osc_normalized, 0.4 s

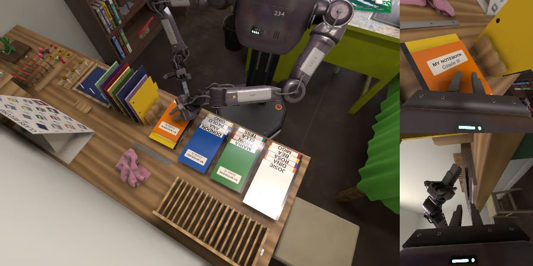R 370 -291 25, 78 62 0, 0 0 -100, 19. L 524 -289 50, 32 -65 -69, -64 -68 36, 24. Base. Camera 929 99 950, -37 -23 -90, -40 92 -8

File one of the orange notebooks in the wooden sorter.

[0.010, 0.009, -0.005, 0.000, 0.000, 0.000, 0.99, -0.352, 0.041, 0.001, 0.005, -0.001, -0.009, 0.56, 0.000, 0.000, 0.000]
